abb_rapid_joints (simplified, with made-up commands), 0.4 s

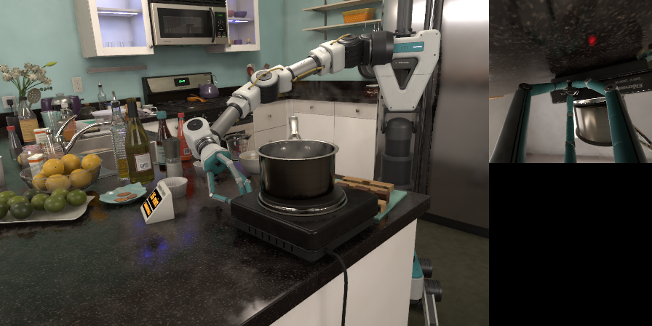R joints 68 53 -102 35 3 58 22, 762 -450 44, 63 64 -44, -34 74 59, 19, tips 0 -14 198, 11 4 198, -20 11 199. Torso joints 407. Base. Camera 1526 -219 371, -92 -27 -28, -27 96 -5
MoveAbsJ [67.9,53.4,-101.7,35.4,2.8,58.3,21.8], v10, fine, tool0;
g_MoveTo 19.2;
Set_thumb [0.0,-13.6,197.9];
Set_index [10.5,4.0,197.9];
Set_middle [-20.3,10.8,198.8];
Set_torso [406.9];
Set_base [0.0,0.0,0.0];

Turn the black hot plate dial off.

MoveAbsJ [66.5,53.4,-98.0,34.9,-0.4,58.3,-1.4], v40, fine, tool0;
g_MoveTo 4.6;
Set_thumb [0.0,-10.3,196.9];
Set_index [4.9,2.6,196.1];
Set_middle [-10.0,5.8,196.3];
Set_base [0.0,-0.1,0.0];
